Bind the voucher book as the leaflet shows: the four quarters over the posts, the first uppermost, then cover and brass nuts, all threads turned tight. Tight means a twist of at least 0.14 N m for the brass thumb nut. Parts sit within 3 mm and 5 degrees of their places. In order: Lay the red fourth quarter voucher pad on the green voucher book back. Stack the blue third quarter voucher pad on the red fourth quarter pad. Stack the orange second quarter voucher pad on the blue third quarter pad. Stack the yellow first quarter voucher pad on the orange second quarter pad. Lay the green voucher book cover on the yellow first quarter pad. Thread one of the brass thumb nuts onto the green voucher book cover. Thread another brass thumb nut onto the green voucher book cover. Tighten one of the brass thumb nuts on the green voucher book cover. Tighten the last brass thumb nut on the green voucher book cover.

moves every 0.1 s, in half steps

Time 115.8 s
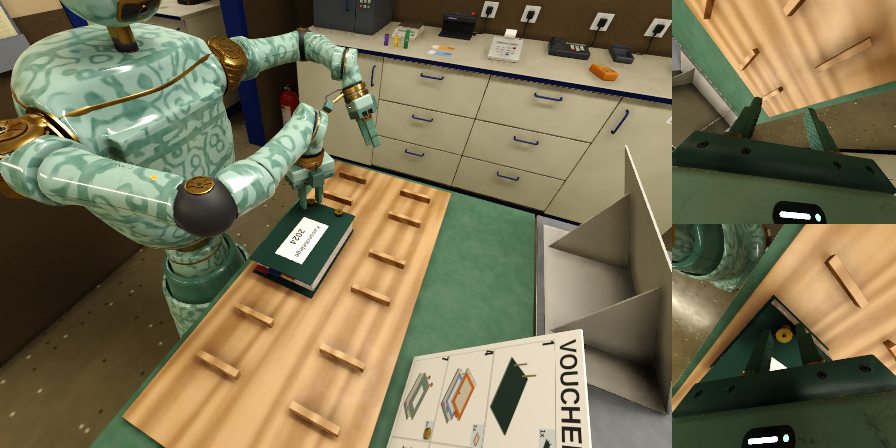C545 R485631401499600500580500560033e451576338 L526613441539584462485547587059e474573528

R498498501500390500500
R498498501500390500500
R498500501500388500500e494542507
R500500500500390500500
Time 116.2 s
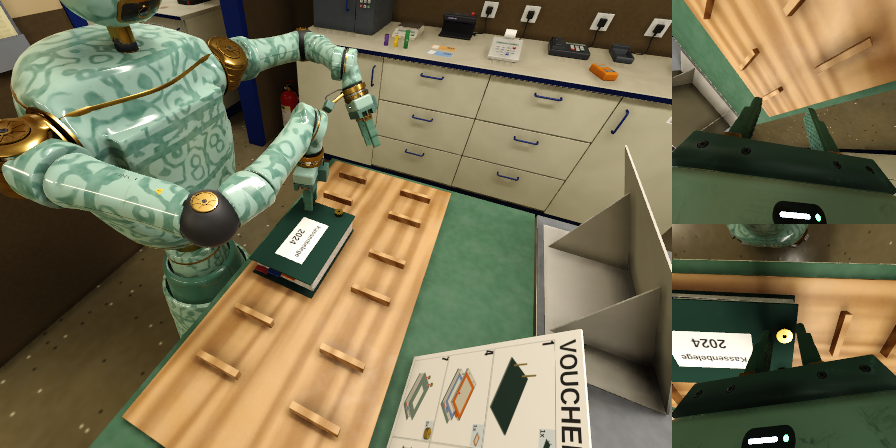C545 R485631401499600500509500600033e450584339 L526613441538584462485547587059e474573528

R500500500500390500500
R498500501500390500500
R498500501500388500500
R500498500500390500500e492536515
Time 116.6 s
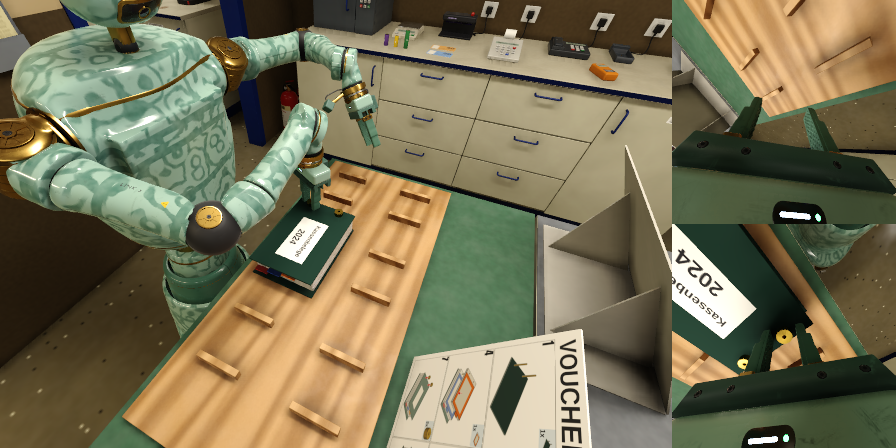C545 R485631401500600500432500573033e448591341 L526613441539584462485547587059e474573528

R500498500500390500500
R500500500500388500500
R500500500500396500482
R498500501500434500500
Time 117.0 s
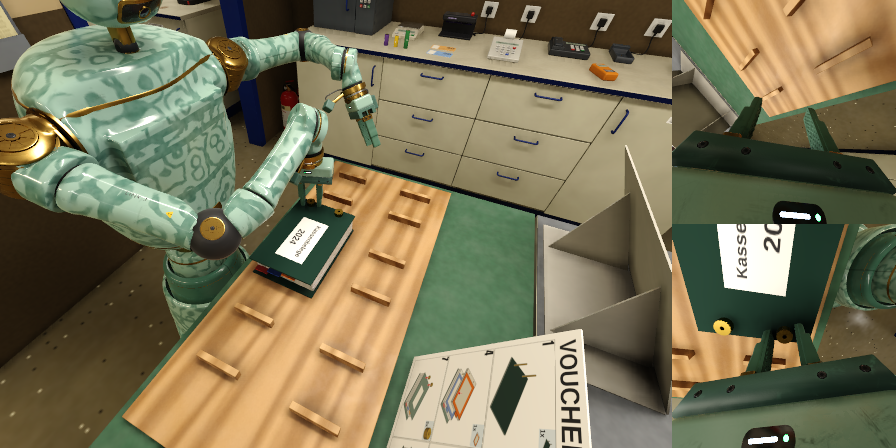C545 R485631401500600500400500501021e447598344 L526613441539584462485547587059e474573528

R498500501500474500500
hold
hold
R498500501500548500500e503492496
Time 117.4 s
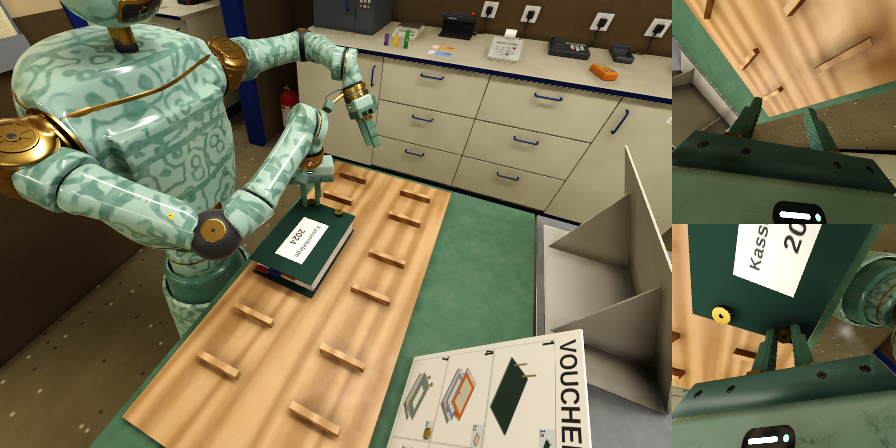C545 R485631401500600500401500489021e446599345 L526613441539584462485547587059e474573528

R498500501500594500500
R498500501500610500500
R498500501500610500500e508470485
R498502501500612500500
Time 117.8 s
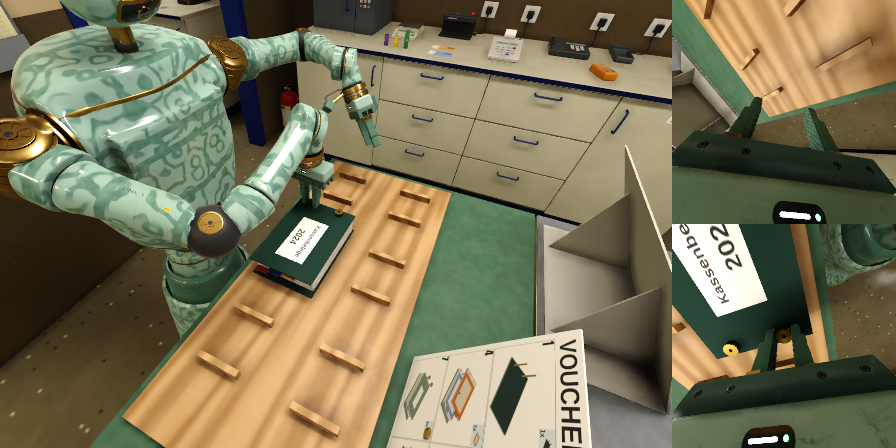C545 R485631401500600500420500561021e448593342 L526613441539584462485547587059e474573528

R500502500500610500500
R500502500500612500500
R500502500500612500500e506468490
R499502498500610500500
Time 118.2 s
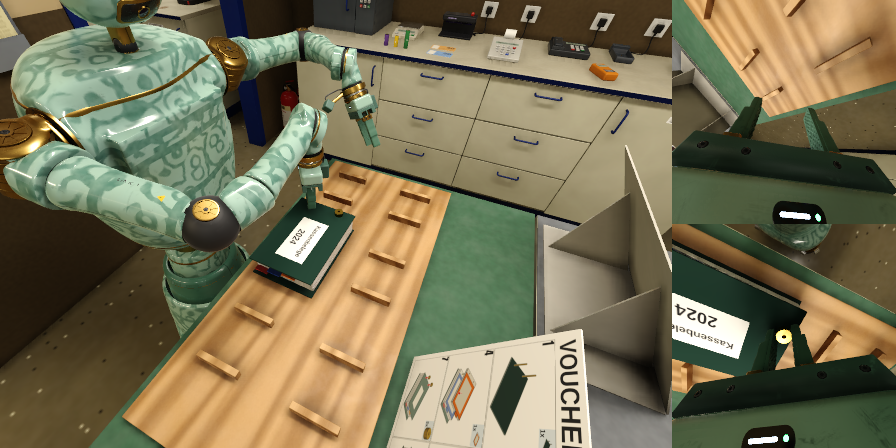C545 R485631401500600501491499600021e450585339 L526613441539584462485547587059e474573528

R499502498498610501500
R499502498498612501500e505468496
R499502498498612501500
R499502498498610501500
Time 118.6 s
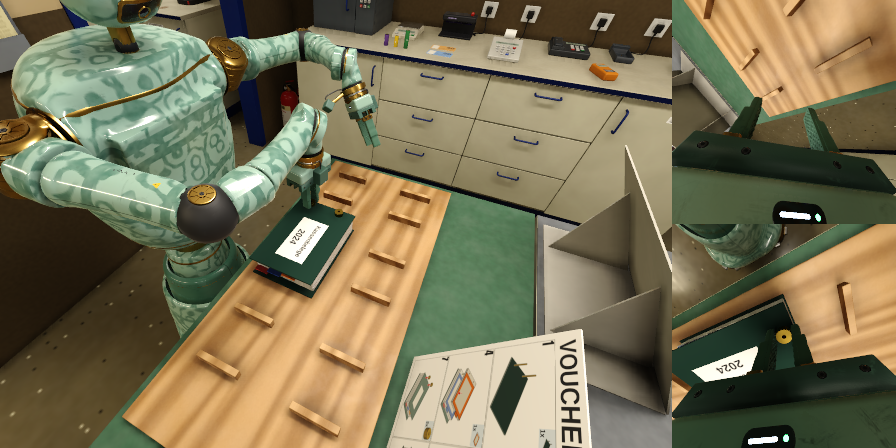C545 R485631401500600501568500573021e451578338 L526613441539584462485547587059e474573528

R498502496497612499500
R498502496497612499500
R498502496500610500500
R498502496500612500500e501470502
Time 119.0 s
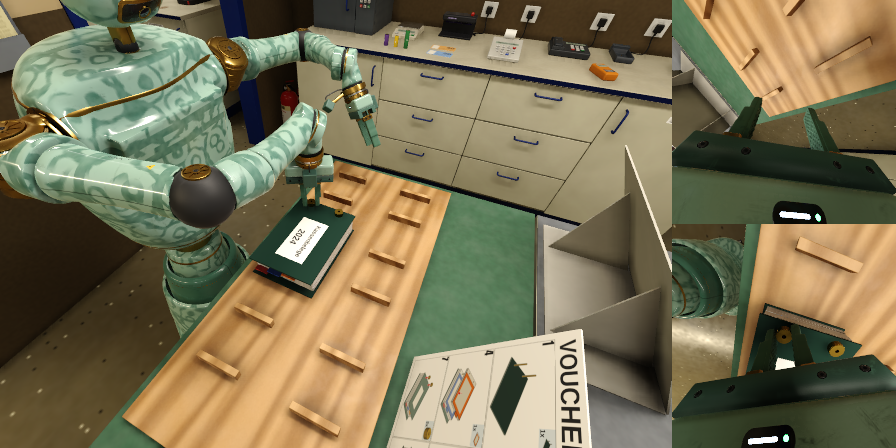C545 R485631401500600501600500498021e451570337 L526613441539584462485547587059e474573528

R498502496498610501500
R498502496498610501500
R496502495498612501500
R496502495498610501500
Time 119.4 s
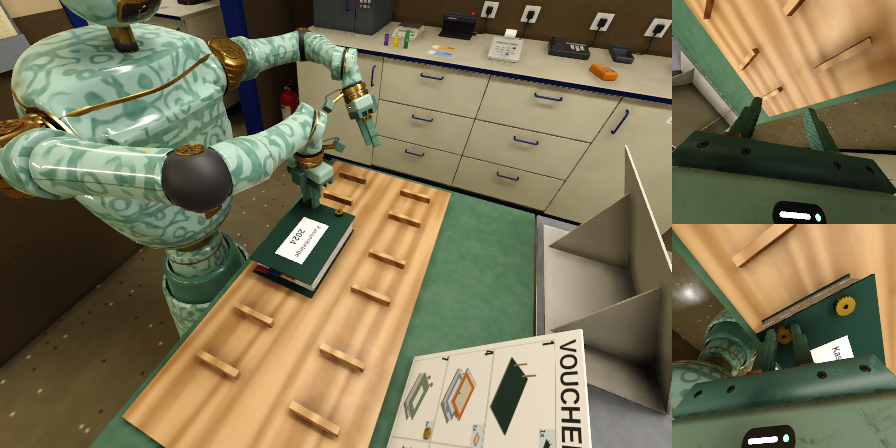C545 R486631401500600501566500425021e451562339 L526613441539584462485547587059e474573528

R496502495498612501500
R496502495498612501500
R496502495498612501500
R496502495498612501500
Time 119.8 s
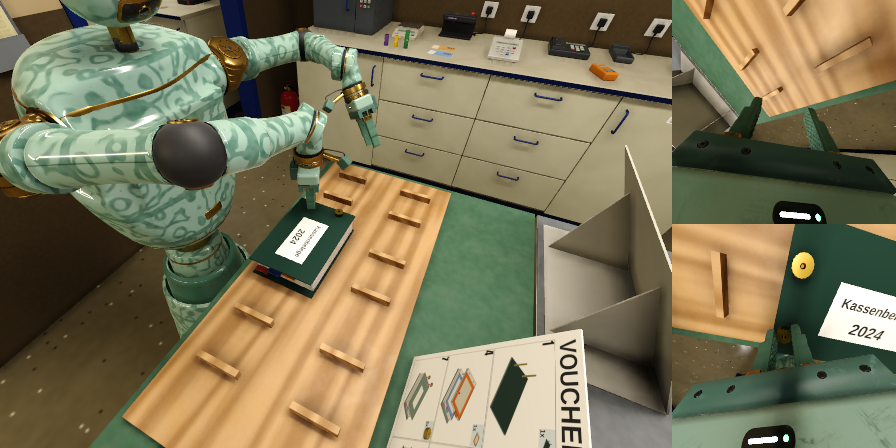C545 R486631401500600501489501401021e451553341 L526613441539584462485547587059e474573528

R496502495498612501500
R496502495498610501500
R496502495498604501512
R496502495496564502500
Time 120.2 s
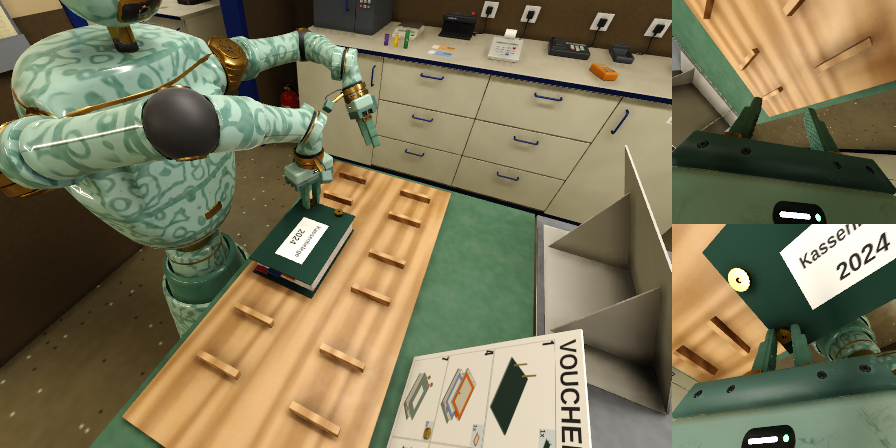C545 R486630401500600501420501440021e449545346 L526613441539584462485547587059e474573528

R496502497496526502500
hold
hold
hold
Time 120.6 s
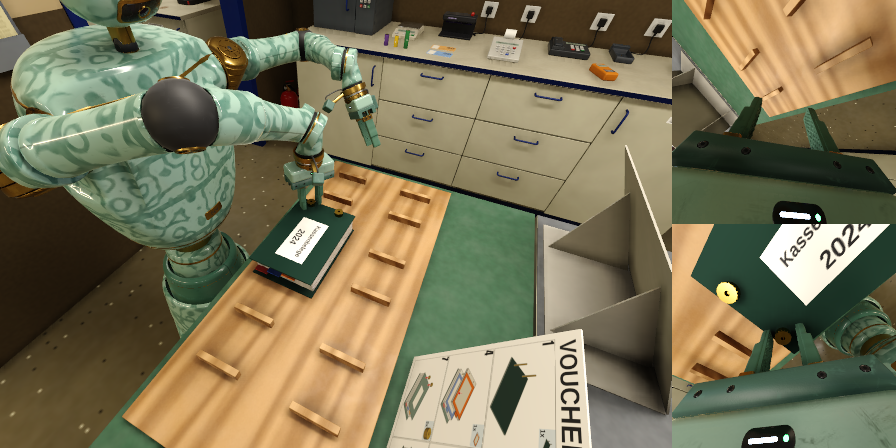C545 R485631401500600500413500450033e449544347 L526613441539584462485547587059e474573528

hold
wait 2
R497500499500454500500
R498500501502408499500
R500500500503388501500
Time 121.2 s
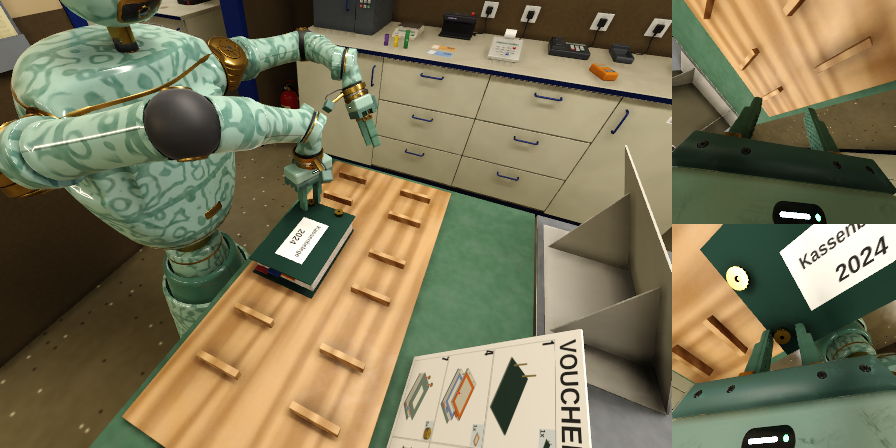C545 R485631401500600500435500424033e450548345 L526613441539584462485547587059e474573528

R500498500500388500500
R500500500500390500500
R498500501500388500500
R498500501500390500500
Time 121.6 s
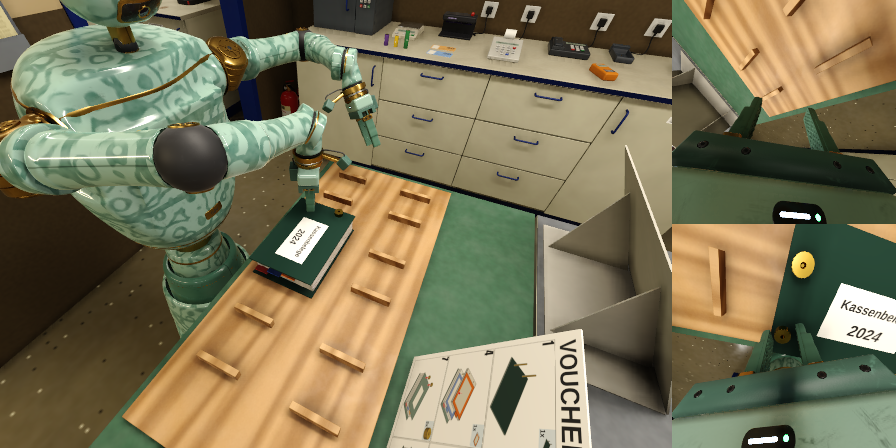C545 R485631401500600500513500401033e451557340 L526613441539584462485547587059e474573528

R500500500500390500500
R500500500500390500500
R498498501500388500500
R498498501500390500500
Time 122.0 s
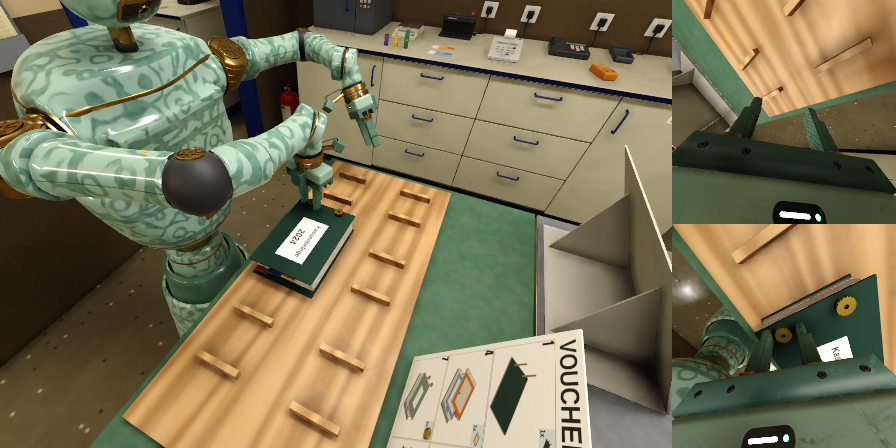C545 R485631401500600501582500443033e451565338 L526613441539584462485547587059e474573528

R500500500498388501500
R500500500498388501500
R500500500500390500500
R500500500500390500500
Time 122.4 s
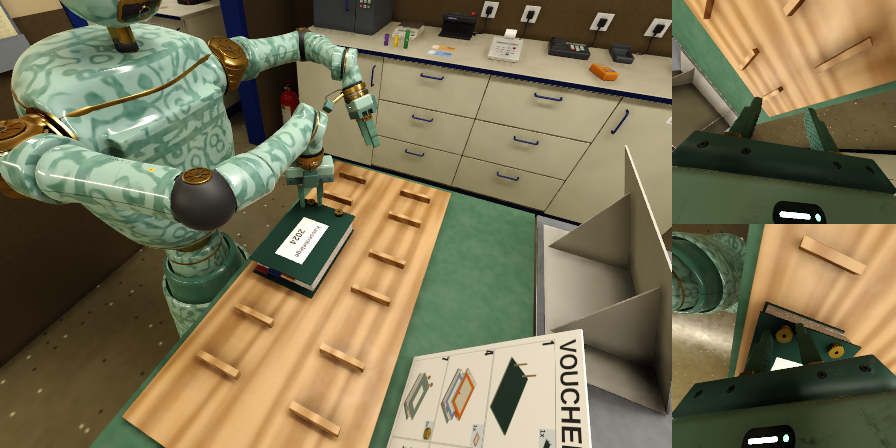C545 R485631401500600500597500523033e451573337 L526613441539584462485547587059e474573528

R498500501500390500500
R498498501500390500500
R498498501500388500500
R498500501500390500500
